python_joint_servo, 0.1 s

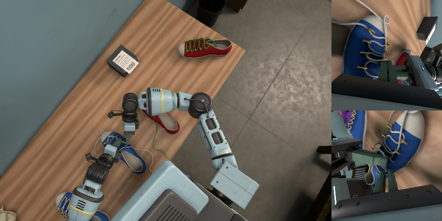R joints 108 40 -74 83 128 -83 -5, 522 -126 75, -36 69 -62, 53 -40 -75, 9. L joints 118 18 -86 93 85 -49 91, 552 -99 83, 19 -67 -72, 19 -70 69, 1. Torso joints 316. Base. Camera 350 -181 1175, 10 -16 -98, -80 -60 1
right.servo_j([1.887, 0.705, -1.292, 1.443, 2.236, -1.448, -0.085])
right.gripper.move(0.009)
left.servo_j([2.060, 0.319, -1.505, 1.630, 1.477, -0.848, 1.581])
left.gripper.move(0.001)
torso.move(0.316)
base.move(0.000, 0.000, 0.000)

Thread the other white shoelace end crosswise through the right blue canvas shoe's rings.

right.servo_j([1.880, 0.699, -1.294, 1.446, 2.231, -1.445, -0.090])
left.servo_j([2.060, 0.319, -1.505, 1.629, 1.478, -0.848, 1.580])
left.gripper.move(0.000)
